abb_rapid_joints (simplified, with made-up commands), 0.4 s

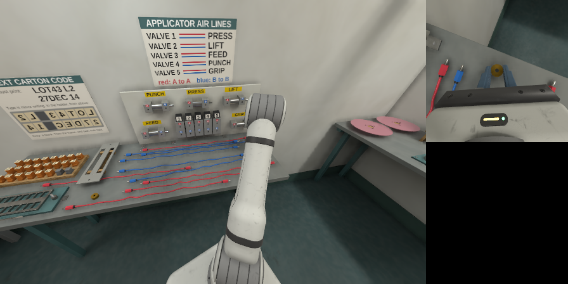R joints 45 35 94 -34 31 62, 477 -515 32, 7 -48 -87, -99 -15 0, 26. Torso joints 375. Base. Head -29 37. Camera 0 107 601, 70 -39 -60, -49 -87 0
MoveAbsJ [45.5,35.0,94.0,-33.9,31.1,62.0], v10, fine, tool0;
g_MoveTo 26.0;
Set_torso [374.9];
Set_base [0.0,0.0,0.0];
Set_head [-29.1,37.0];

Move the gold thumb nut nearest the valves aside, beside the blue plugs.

MoveAbsJ [45.8,36.5,94.3,-35.8,29.4,63.7], v40, fine, tool0;
g_MoveTo 0.3;
Set_base [-0.2,0.0,0.0];
